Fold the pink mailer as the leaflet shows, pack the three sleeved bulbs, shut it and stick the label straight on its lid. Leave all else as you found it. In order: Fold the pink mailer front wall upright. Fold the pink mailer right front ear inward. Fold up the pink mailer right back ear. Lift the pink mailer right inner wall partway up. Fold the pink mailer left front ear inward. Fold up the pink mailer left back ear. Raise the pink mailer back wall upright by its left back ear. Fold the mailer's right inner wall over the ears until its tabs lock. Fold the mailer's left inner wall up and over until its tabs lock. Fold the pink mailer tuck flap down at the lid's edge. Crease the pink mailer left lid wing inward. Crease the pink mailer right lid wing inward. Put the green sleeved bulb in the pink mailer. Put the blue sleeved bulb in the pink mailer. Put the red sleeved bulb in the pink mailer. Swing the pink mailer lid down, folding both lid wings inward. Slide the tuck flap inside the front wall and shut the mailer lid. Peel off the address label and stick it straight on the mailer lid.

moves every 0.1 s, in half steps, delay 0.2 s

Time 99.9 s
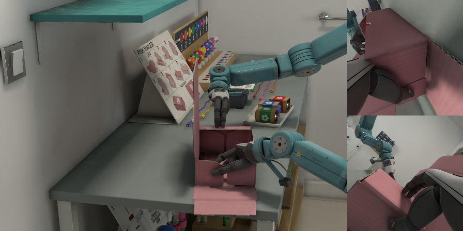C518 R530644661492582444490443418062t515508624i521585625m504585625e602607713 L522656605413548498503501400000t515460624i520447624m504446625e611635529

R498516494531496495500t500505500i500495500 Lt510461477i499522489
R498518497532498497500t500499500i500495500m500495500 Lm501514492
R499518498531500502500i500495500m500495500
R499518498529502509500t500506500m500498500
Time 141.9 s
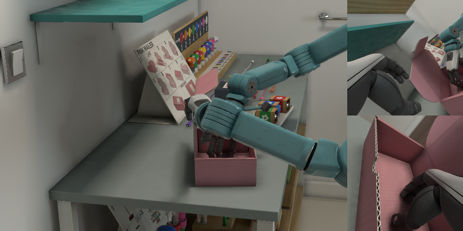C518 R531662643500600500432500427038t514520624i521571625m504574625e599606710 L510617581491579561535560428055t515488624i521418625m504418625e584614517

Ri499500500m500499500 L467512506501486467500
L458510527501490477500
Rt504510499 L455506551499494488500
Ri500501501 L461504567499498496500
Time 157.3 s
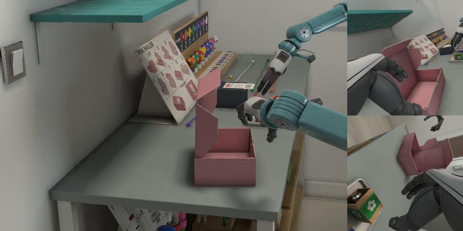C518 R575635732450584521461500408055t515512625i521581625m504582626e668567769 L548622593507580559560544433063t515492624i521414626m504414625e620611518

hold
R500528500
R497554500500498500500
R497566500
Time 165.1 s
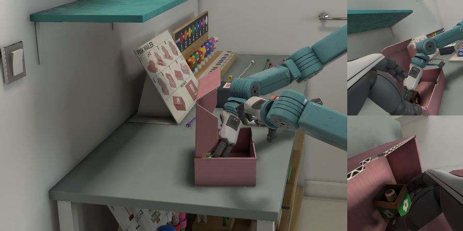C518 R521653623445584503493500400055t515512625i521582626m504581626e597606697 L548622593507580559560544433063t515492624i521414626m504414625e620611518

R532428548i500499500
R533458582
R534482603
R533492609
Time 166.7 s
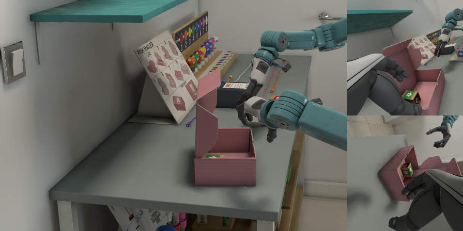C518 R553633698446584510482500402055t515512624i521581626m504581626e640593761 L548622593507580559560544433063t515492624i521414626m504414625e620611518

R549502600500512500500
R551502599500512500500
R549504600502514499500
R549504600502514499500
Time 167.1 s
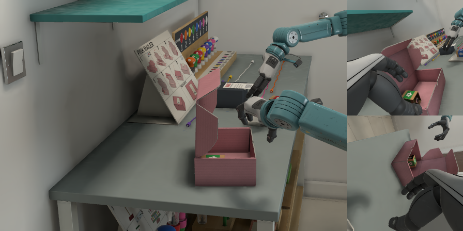C518 R564634719447584515473500404055t515512624i521581626m504581626e658580768 L548622593507580559560544433063t515492624i521414626m504414625e620611518

R549502600500514500500
R547502594499512498500
R538502578499510498500
R529502558500508500500
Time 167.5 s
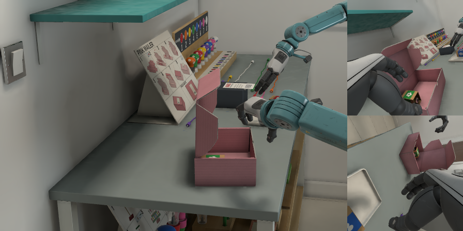C518 R574635740449584520463500407055t515512624i521581626m504581626e670564768 L548622593507580559560544433063t515492624i521414626m504414625e620611518

R516500533
R505500511
hold
hold
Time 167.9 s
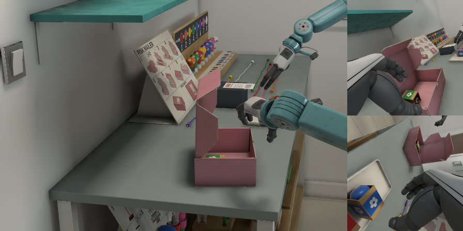C518 R579635751450584523459500409055t515512624i521581626m504581626e674560768 L548622593507580559560544433063t515492624i521414626m504414625e620611518

hold
hold
R500500497
hold
hold
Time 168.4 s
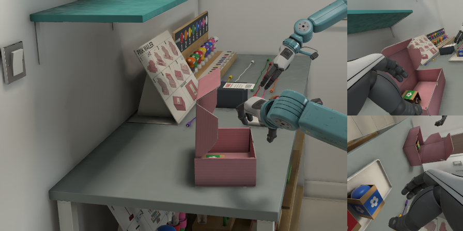C518 R579635751450584522459500409055t515512624i521581626m504581626e674560768 L548622593507580559560544433063t515492624i521414626m504414625e620611518

hold
R499526498
R497554500500502500500
R497566500
R498564501
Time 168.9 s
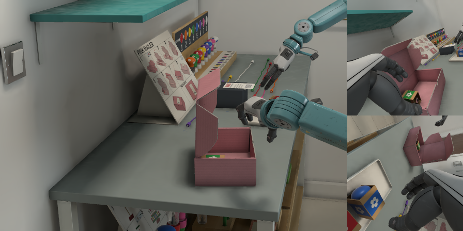C518 R579638750450584523459500409055t515512624i521581626m504581626e672563768 L548622593507580559560544433063t515492624i521414626m504414625e620611518

R500556500
R500546500
R502538499
R500528500
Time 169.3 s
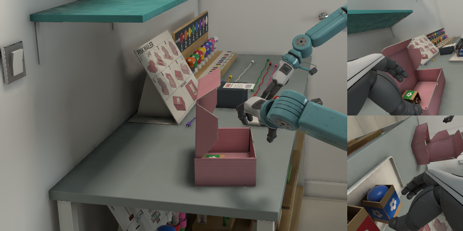C518 R579651751451584523458500409055t515512624i521581626m504581626e669570769 L548622593507580559560544433063t515492624i521414626m504414625e620611518

R500516500
hold
hold
hold
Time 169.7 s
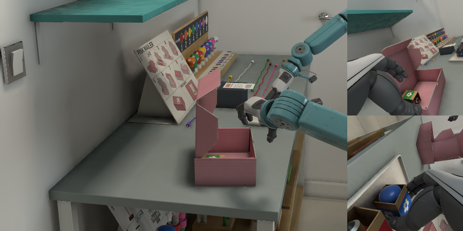C518 R579656750451584523458500409055t515512624i521581626m504581626e667572769 L548622593507580559560544433063t515492624i521414626m504414625e620611518

hold
hold
hold
R500498503
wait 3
Rt500505500i500495500m500494500
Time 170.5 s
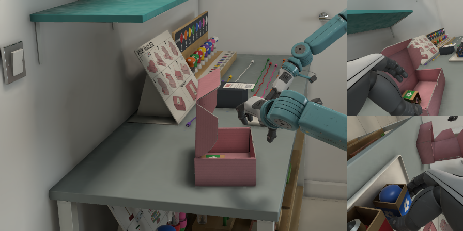C518 R579656751451584523458500409055t515512624i521581626m504581626e668572769 L548622593507580559560544433063t515492624i521414626m504414625e620611518

hold
Rt500505500i500495500m500494500
Rt500499500i500494500m500499500
Rt500501499i500498499m500499499
Rt500506499i500497499m500498499
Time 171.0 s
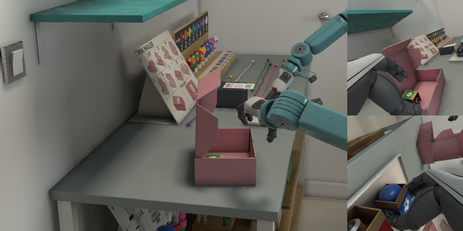C518 R579656751451584523458500409047t515514625i521576626m504576626e668572769 L548622593507580559560544433063t515492624i521414626m504414625e620611518

Rt501512499i500496499m500496499
Rt501512499i500494499
R500486500i500493499m500495499
R500458500
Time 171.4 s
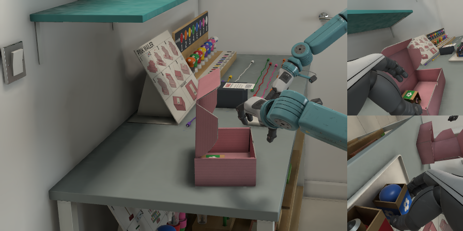C518 R579656751451584523458500409045t516516624i521575625m504576625e668572769 L548622593507580559560544433063t515492624i521414626m504414625e620611518

R499432496
R497416492t500511499
R488418476500496500500
R474432450500492500500
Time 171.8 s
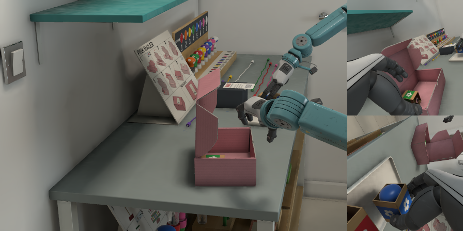C518 R579643750451584523458500409044t516516624i521575625m504575625e671565768 L548622593507580559560544433063t515492624i521414626m504414625e620611518

R460458423500490500500
R453482406500488500500
R451494400500488500500
R449498401498486501500e434576493
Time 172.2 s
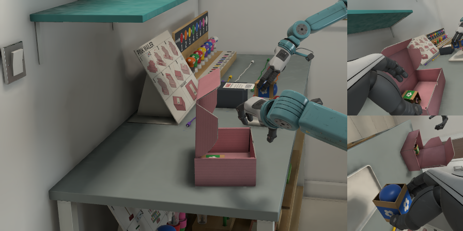C518 R571634735449584520465501406044t516516624i521575625m504575625e667569769 L548622593507580559560544433063t515492624i521414626m504414625e620611518

R448498399498486501500e424572486
R450500398500486500500e415568477
R450500398500486500500
R451500400500486500500
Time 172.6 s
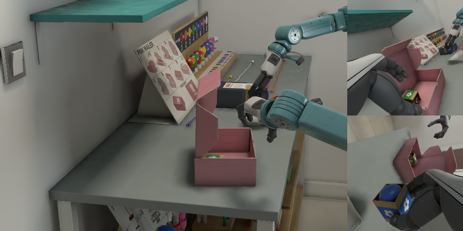C518 R561633714447584514474500403044t516516624i521575625m504575625e651585766 L548622593507580559560544433063t515492624i521414626m504414625e620611518

R450500398500486500500
R450500398498486501500
R450498398498486501500
R451498400500488500500
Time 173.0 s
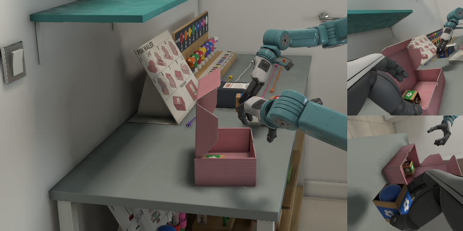C518 R549633692446584509484500401044t516516624i521575625m504575625e632597756 L548622593507580559560544433063t515492624i521414626m504414625e620611518

R449498401500490500500
R448502399500492500500
R447504401
R448506402498498501500
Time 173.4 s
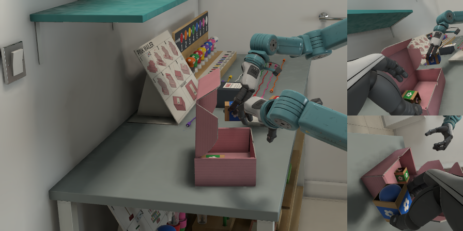C518 R538633670446584505492500400044t516516624i521575625m504575625e614602741 L548622593507580559560544433063t515492624i521414626m504414625e620611518

R453504413
R461504432
R474502457
R489500481
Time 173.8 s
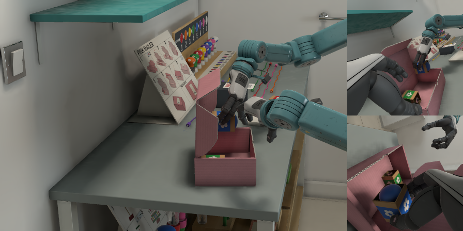C518 R528634652446584504493500400044t516516624i521575625m504575625e603603725 L548622593507580559560544433063t515492624i521414626m504414625e620611518

hold
R501500502
hold
hold
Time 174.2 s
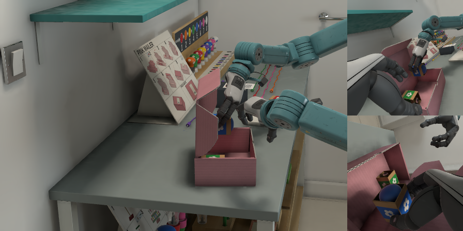C518 R527634650446584504493500400044t516516624i521575625m504575625e602603722 L548622593507580559560544433063t515492624i521414626m504414625e620611518

R496522501
R488548501
R483566500
R481572501
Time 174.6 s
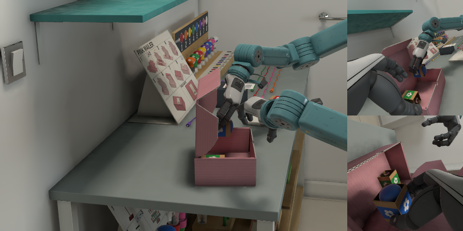C518 R526639650446584504493500400044t516516624i521575625m504575625e602604721 L548622593507580559560544433063t515492624i521414626m504414625e620611518

R486564500
R491552501
R497538500
R500528500
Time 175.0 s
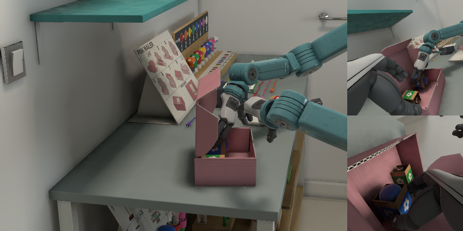C518 R523653650446584503493500400044t516516624i521575625m504575625e603609717 L548622593507580559560544433063t515492624i521414626m504414625e620611518

R500516500
hold
hold
Rt500508499i500495499m501497499
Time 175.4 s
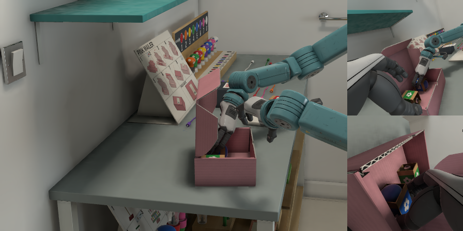C518 R523656650446584504493500400044t515516624i521575625m504575625e604610716 L548622593507580559560544433063t515492624i521414626m504414625e620611518

Rt500503500i500498500m500499500
Rt500499500i500501500m500501500
Rt500499500i500501500
Rt500498500i500502500m500502500
Rt500498500i500502500m500502500
Rt500496500i500504500m500504500
Rt500498500
hold
Rt500501500
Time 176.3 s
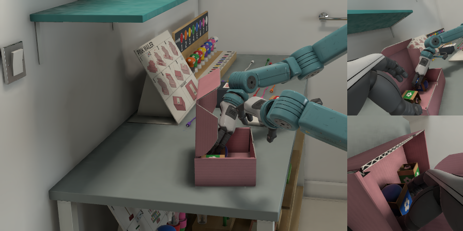C518 R523657650446584504493500400053t515512625i521579625m504580625e604610716 L548622593507580559560544433063t515492624i521414626m504414625e620612518

R500496500i500501500
R504474499
R510448500
R520424503e493470532
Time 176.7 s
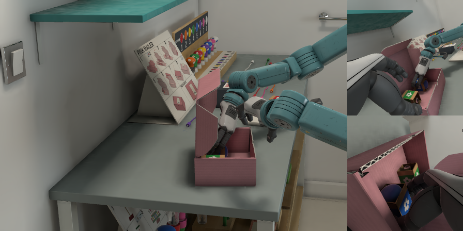C518 R523654650446584503493499400054t515512625i521581625m504581625e604610717 L548622593507580559560544433063t515492624i521414626m504414625e620612518

R530412511
R539426538
R547450567
R551472586
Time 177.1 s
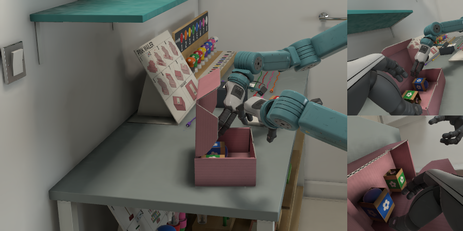C518 R529638653445584504493500400054t515512625i521581625m504581625e604604726 L548622593507580559560544433063t515492624i521414626m504414625e620611518

R552484593
R553492595500502497500
R553496595500506497500
R551498596500508497500
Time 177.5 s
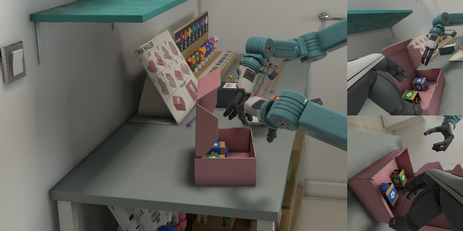C518 R540633672446584504492500400054t515512625i521581625m504581625e616601743 L548622593507580559560544433063t515492624i521414626m504414625e620611518

R551502596499510496500
R551502596498512494500
R553502595498512494500
R552502593499512496500
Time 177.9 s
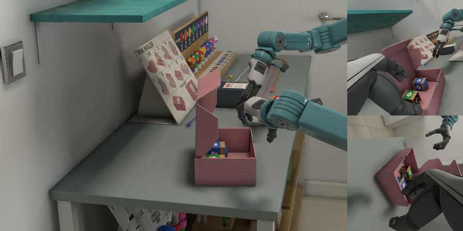C518 R551633693448585507485499401054t515512625i521581625m504581625e633596757 L548622593507580559560544433063t515492624i521414626m504414625e620611518

R550502595499512496500
R550502595499510496500
R552502593499510496500
R552502593499512496500
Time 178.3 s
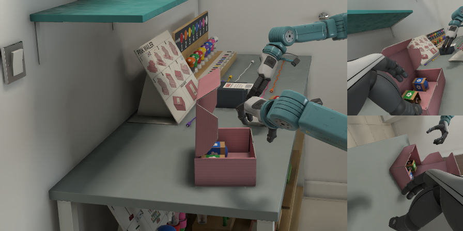C518 R563634713452587511477499403054t515512625i521581625m504581625e651586766 L548622593507580559560544433063t515492624i521414626m504414625e620611518

R552504593499512496500
R551502596499512496500
R551502596499512496500
R550502595499512496500
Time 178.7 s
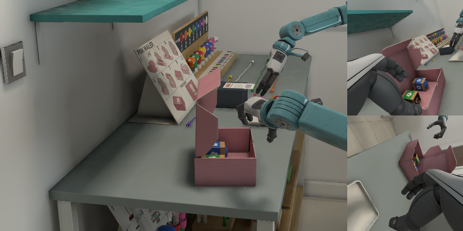C518 R574634733455588514468499405054t515512625i521581625m504581625e666571769 L548622593507580559560544433063t515492624i521414626m504414625e620611518

R552502593499512496500
R552502593499510496500
R548502588499510496500
R539502573499508496500
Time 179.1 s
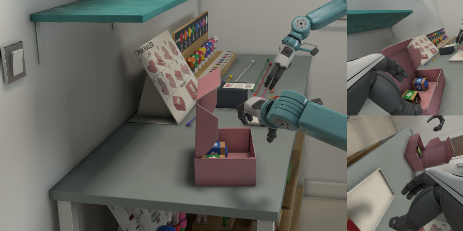C518 R585635753459590517460500408054t515512625i521581625m504581625e675558767 L548622593507580559560544433063t515492624i521414626m504414625e620611518

R528500554500506497500
R515500528
R507500510
R500500500500502500500
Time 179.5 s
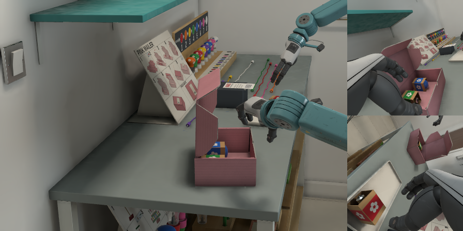C518 R592635765462590519456500410054t515512625i521581625m504581625e678555766 L548622593507580559560544433063t515492624i521414626m504414625e620611518

hold
hold
hold
hold
R500528500
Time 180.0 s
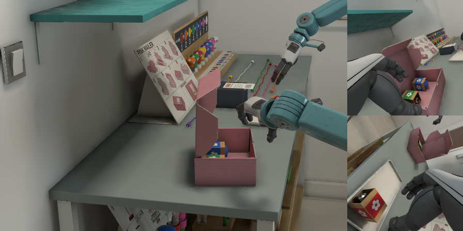C518 R592635765462590519456500410054t515512625i521581625m504581625e678555766 L548622593507580559560544433063t515492624i521414626m504414625e620611518

R500554500
R499566498
R499564498
R500556500
